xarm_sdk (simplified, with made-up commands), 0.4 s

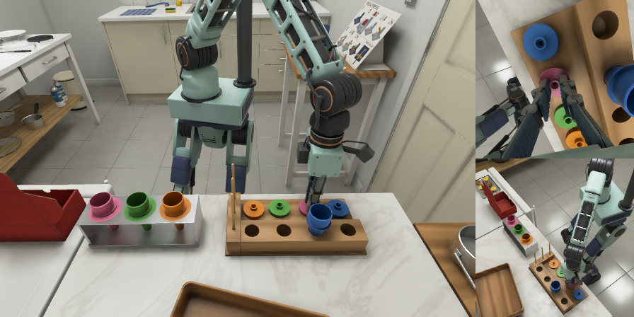R 392 415 43, 1 0 -100, 99 16 1, 17. Camera 853 358 533, -75 -21 -63, -25 97 -2
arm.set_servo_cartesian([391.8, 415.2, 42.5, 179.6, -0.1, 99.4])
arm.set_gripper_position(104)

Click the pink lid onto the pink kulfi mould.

arm.set_servo_cartesian([395.4, 405.6, 117.3, 179.5, -0.1, 99.4])
arm.set_gripper_position(69)
